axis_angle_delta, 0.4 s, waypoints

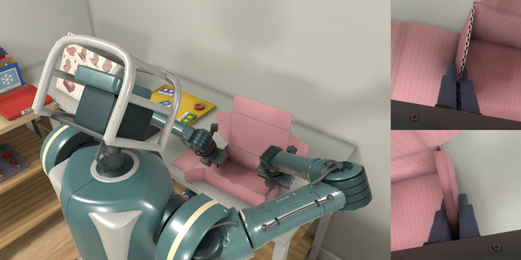R 529 -156 41, 43 4 -90, 8 -100 0, 9. L 500 77 32, 53 4 -85, 8 -100 0, 2. Base. Camera -253 -480 882, 60 53 -60, 65 -76 -2

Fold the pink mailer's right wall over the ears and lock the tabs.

right position: 0.1 0.1 0.4; rotation: -0.92 -0.37 0.15 0.5; gripper: 0.0
left position: 0.0 -0.1 -0.1; rotation: -0.30 0.06 -0.95 0.3; gripper: 0.3
base: 0.0 0.0 0.0
